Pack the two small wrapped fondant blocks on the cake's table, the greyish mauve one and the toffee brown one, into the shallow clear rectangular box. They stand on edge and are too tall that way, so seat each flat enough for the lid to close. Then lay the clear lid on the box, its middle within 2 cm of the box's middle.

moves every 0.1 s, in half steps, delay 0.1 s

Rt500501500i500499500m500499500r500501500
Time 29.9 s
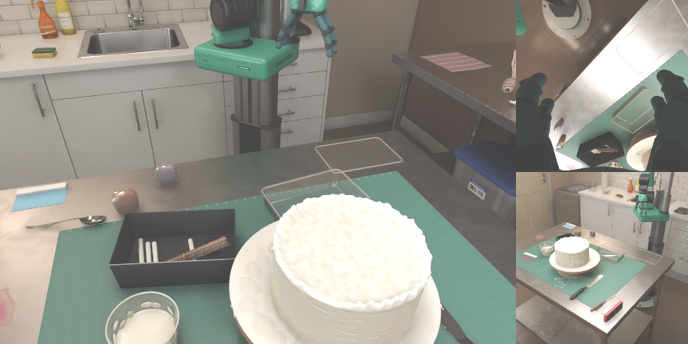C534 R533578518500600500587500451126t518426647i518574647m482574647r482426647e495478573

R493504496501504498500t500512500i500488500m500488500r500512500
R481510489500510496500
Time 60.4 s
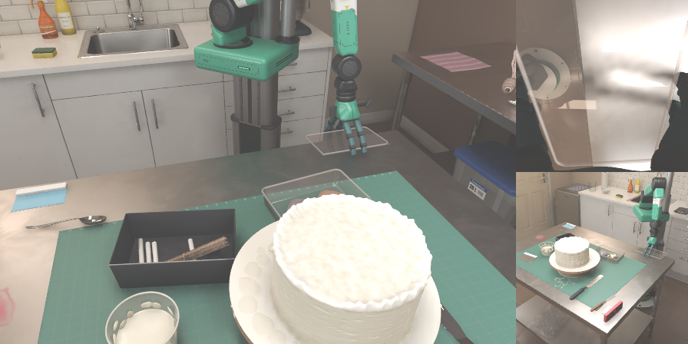C534 R571658523509599488526486404126t518414640i518588638m482589637r482413638e547524544

Rt500503501i500491504m500491504r500505502
Rt500508502i500483506m500484506r500511504
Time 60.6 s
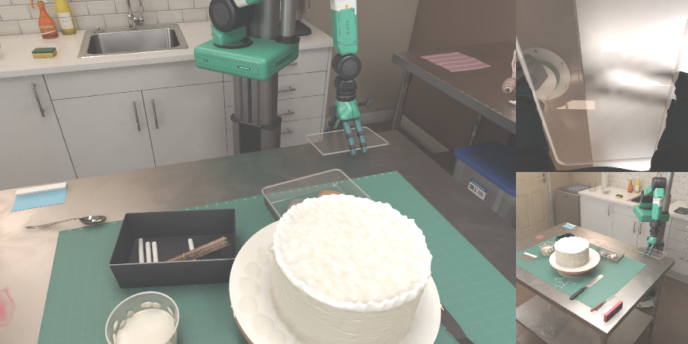C534 R571658523510599488526486404126t518416642i518588639m482589638r482415640e547524544

Rt500511504i500480508m500479508r500516506
Rm500480508r500514506
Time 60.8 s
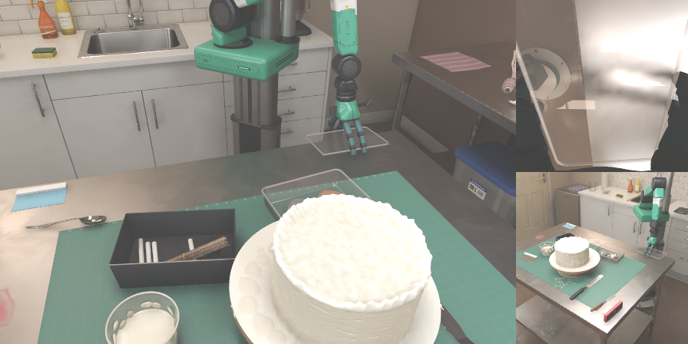C534 R571658523509599488526486404126t518417641i518586639m482588638r482416640e547524544

hold
hold
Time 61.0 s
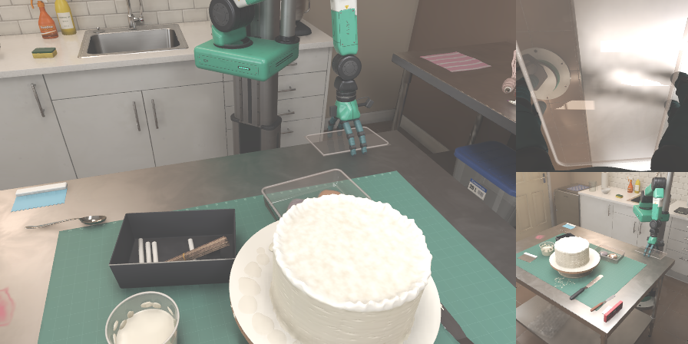C534 R571658523510599488526486404126t518419641i518586639m482587638r482418641e547524544

R494496508
R493478505502498501500
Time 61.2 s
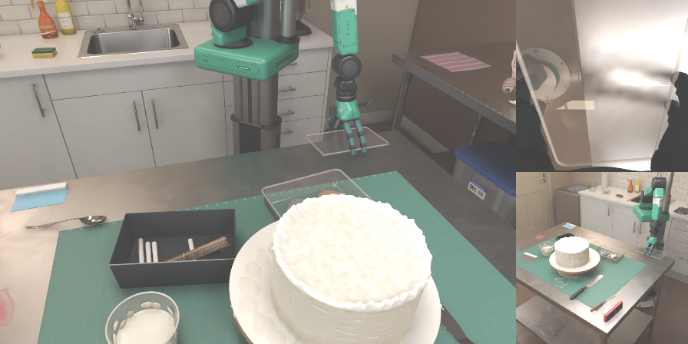C534 R571658523510599488526486404126t518419641i518586639m482587638r482418641e547524544

R489454499499500502500
R484434488498500504500
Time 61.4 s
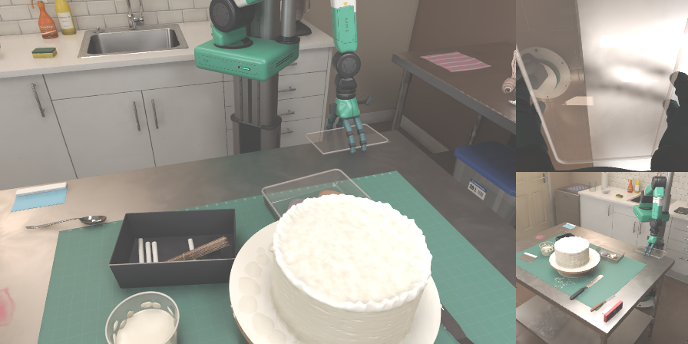C534 R571655523509599488527486405126t518418641i518585639m482586639r482417640e546522545

R478428476
R472432462
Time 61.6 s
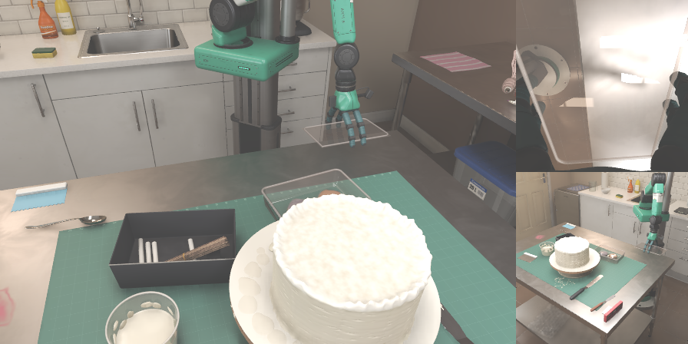C534 R569648521508599487527485405126t518418641i518585640m482586639r482417640e543517546

R457450441500498500500
R444468424502496501500
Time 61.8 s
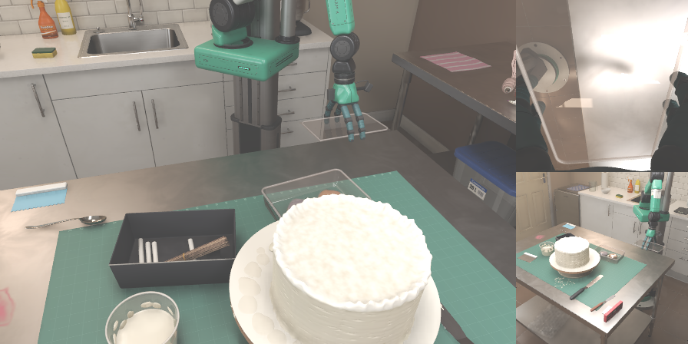C534 R566641517508599487527486405126t518418641i518585640m482585639r482417640e538511546

R437486411502494501500m500484507
R434496408502494501500
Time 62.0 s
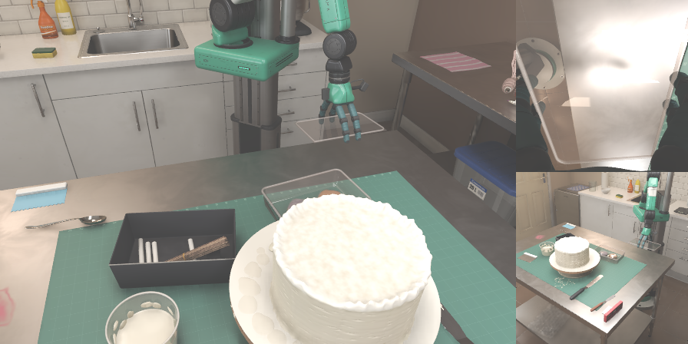C534 R561639511508599488528486405126t518418641i518585640m482585639r482417640e532509543

R433502409502494501500
R433502409502494501500
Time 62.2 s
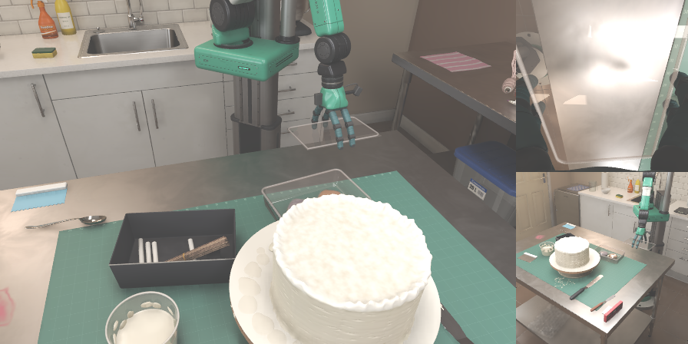C534 R553638500508599489530487405126t518418641i518585640m482586639r482417640e527510537

R434502408503494499500
R432502407503494499500
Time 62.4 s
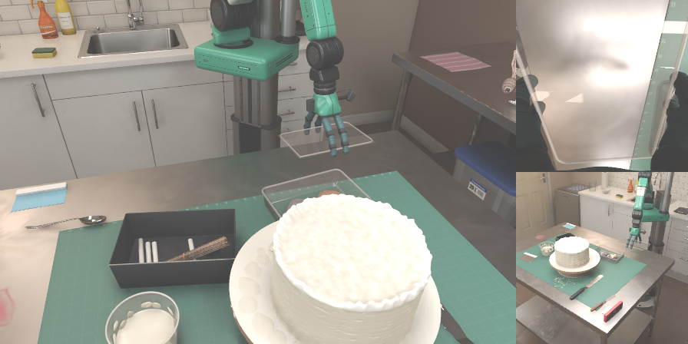C534 R548638493508599490531488406126t518418641i518585640m482586639r482417640e521511532

R433502409501494498500
R435502410500494500500
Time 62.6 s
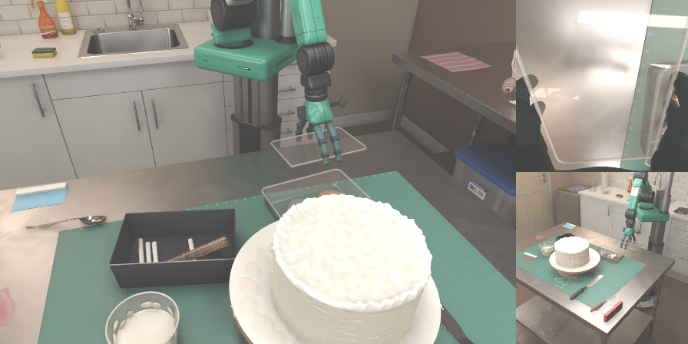C534 R539639481509599492534489407126t518418641i518585640m482586639r482417640e516514526

R440502408500494500500
R447504407500494500500
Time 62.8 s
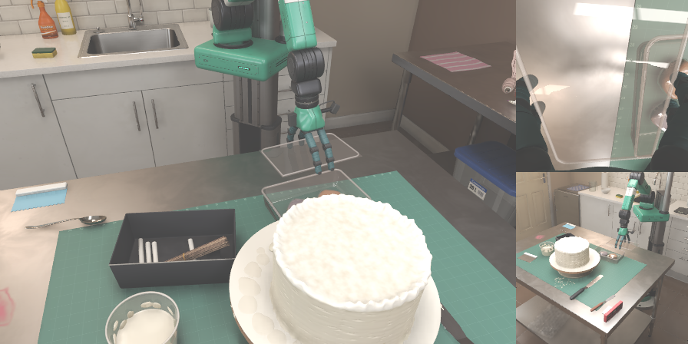C534 R533639472510599492536489407126t518418641i518585640m482586639r482417640e510517522

R469508409t500510504r500513505
R493510419
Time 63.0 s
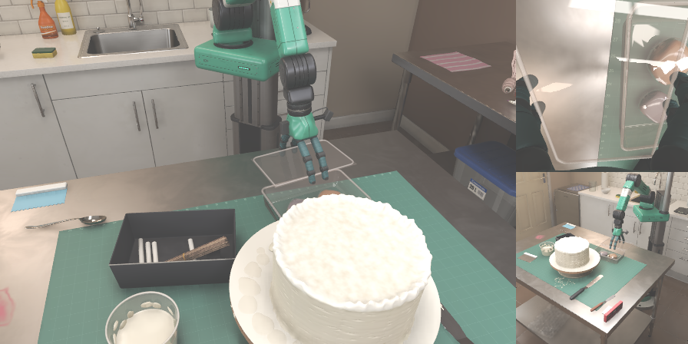C534 R528639462510599493538489408126t518418641i518585640m482586639r482417640e506521517

R510510438
R512508461500500500500
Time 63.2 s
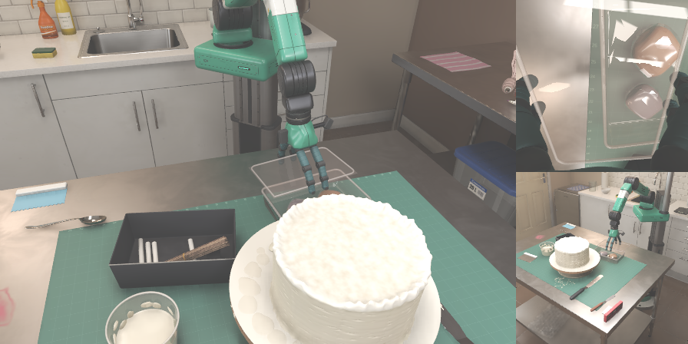C534 R528640456510599493538489408126t518418641i518585640m482586639r482417640e505526513

R509504482
hold
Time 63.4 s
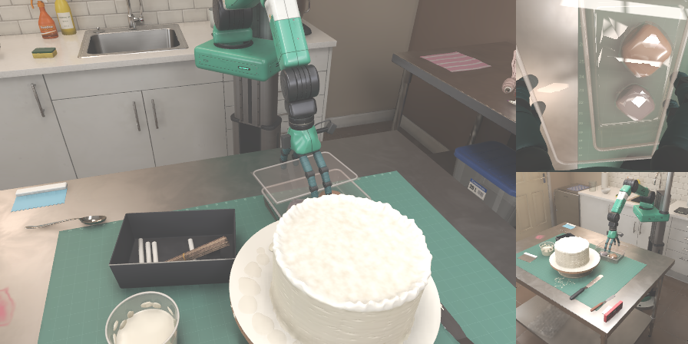C534 R529641451510599493538490408126t518418641i518585640m482586639r482417640e505530511

hold
R500500500
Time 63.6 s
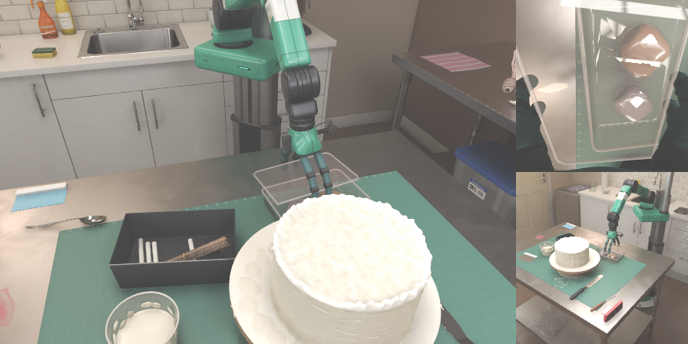C534 R529641451510599493538490408126t518418641i518585640m482586639r482417640e506531511

hold
R504500493
R510500480502500501500
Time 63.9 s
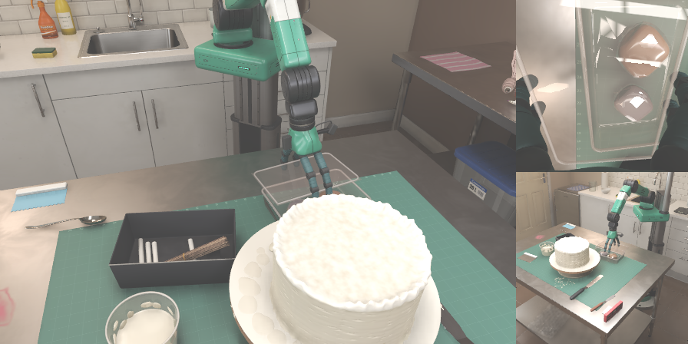C534 R529641451510599493538490408126t518418641i518585640m482586639r482417640e506531511

R515500465
R517500455504500502500
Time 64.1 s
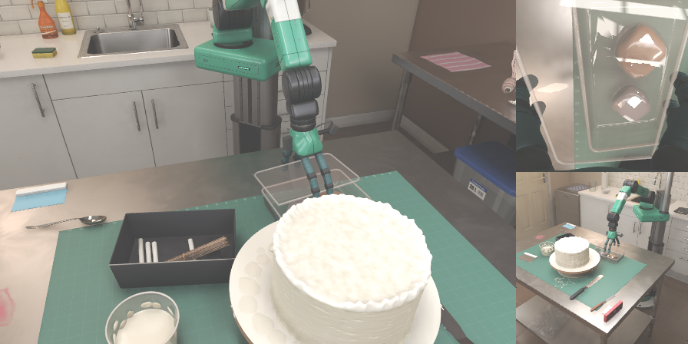C534 R530641449510599493538490408126t518418641i518585640m482586639r482417640e506533510

R517500455504500502500
R517502461
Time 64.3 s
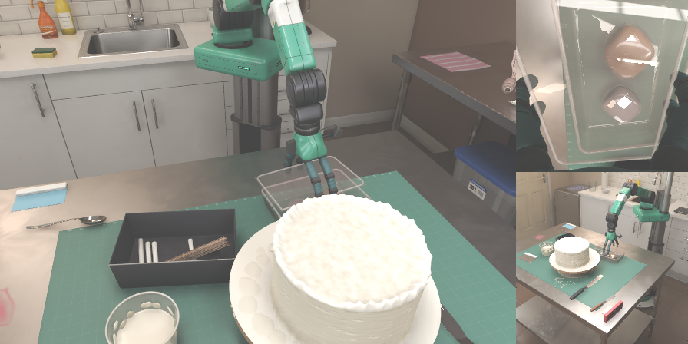C534 R532641445509599494538491408126t518418641i518585640m482586639r482417640e507538509

R511506472502500501500
R507512486t500511505m500485507r500512506
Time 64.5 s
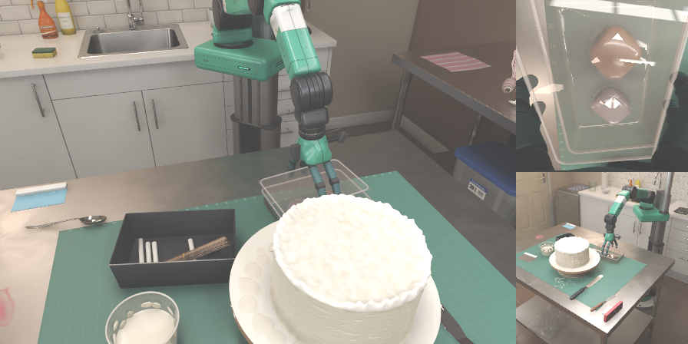C534 R534641440509600496538493408126t518418641i518585640m482586639r482417640e508543507

R503516495
R501518498
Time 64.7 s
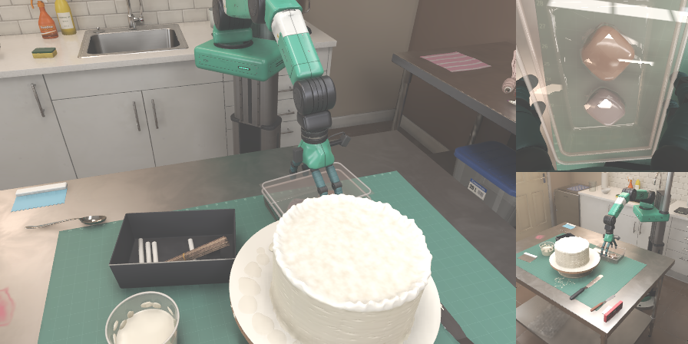C534 R534642439509600496538493408126t518418641i518585640m482586639r482417640e508547506

R499512497
hold
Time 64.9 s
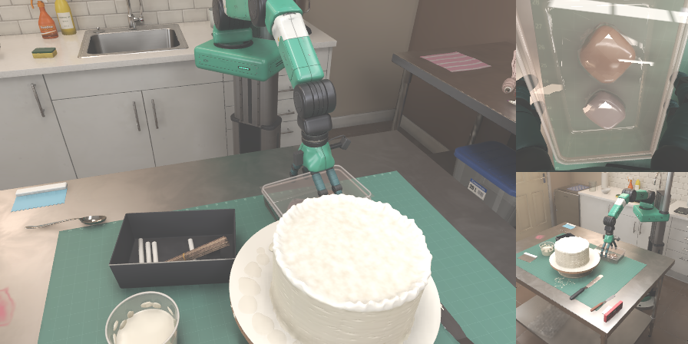C534 R535644438509600496538493408126t518418641i518585640m482586639r482417640e508548506

R500504500
hold
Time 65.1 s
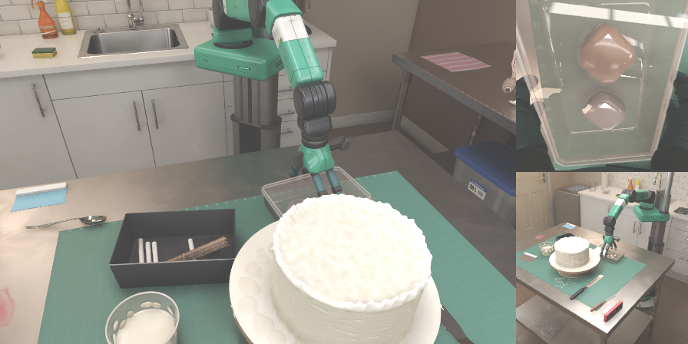C534 R535645438508600496538493408126t518418641i518585640m482586639r482417640e508549505

hold
Rt500508504i500487506m500489505r500509504
Rt500503501i500496502m500496502r500503501
Rt500499499i500501499m500501499r500499499
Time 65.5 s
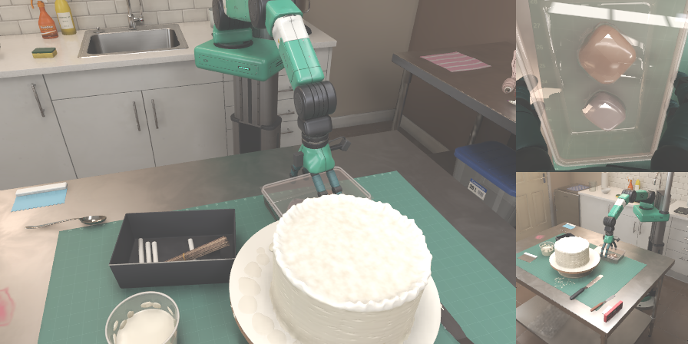C534 R535645438508600496538494408126t518418641i518585640m482586639r482416640e508549505

Rt500497498i500503498m500503498r500497498
Rt500497498i500503498m500503498r500497498
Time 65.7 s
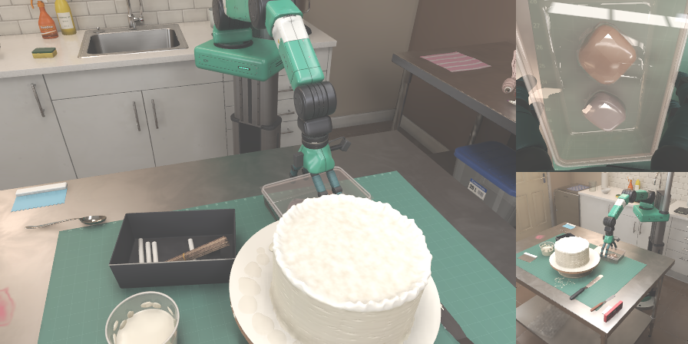C534 R535645438508600496538494408126t518416640i518587639m482588638r482415639e508549505

Ri500502498m500502498
Rt500498498i500501499m500500499
